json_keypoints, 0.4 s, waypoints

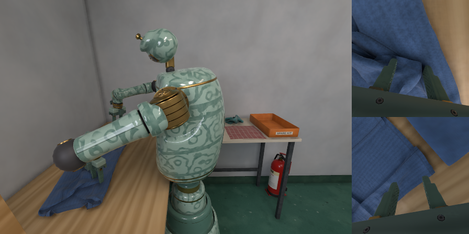R 475 -383 966, 18 -3 -98, -50 -87 -6, 43. L 452 34 828, 6 -3 -100, -84 53 -6, 48. Base. Camera 34 728 1357, 2 -95 -31, -100 -1 -4
{"right": {"points": [453.6, -379.9, 1084.3, 490.3, -355.9, 968.2, 458.9, -410.8, 964.2]}, "left": {"points": [444.8, 38.0, 947.7, 423.1, 52.5, 825.8, 480.3, 16.2, 830.2]}, "base": [0.0, 0.0, 0.000]}

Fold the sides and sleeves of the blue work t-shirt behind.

{"right": {"points": [453.4, -379.7, 1084.4, 490.1, -355.8, 968.3, 458.7, -410.7, 964.3]}, "left": {"points": [445.1, 37.8, 944.3, 426.4, 50.5, 822.5, 477.7, 17.9, 826.5]}, "base": [-0.1, 0.1, 0.000]}
